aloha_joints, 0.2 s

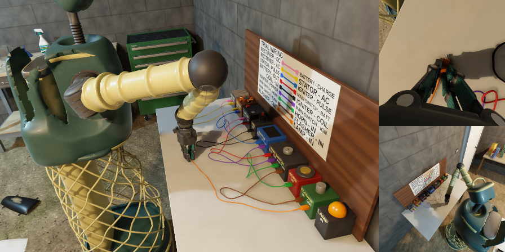R joints 112 33 36 139 -111 -49 -8, 441 -136 18, 0 0 -100, 92 38 0, 13. Torso joints 704. Base. Camera 355 -1246 850, 8 86 -51, 99 -14 -9
[1.958, 0.581, 0.624, 2.423, -1.933, -0.860, -0.146, 0.12, 0.704, 0.000, 0.000, 0.000]

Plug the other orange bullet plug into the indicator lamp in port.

[1.988, 0.585, 0.626, 2.436, -1.904, -0.859, -0.159, 0.00, 0.704, 0.000, 0.000, 0.000]
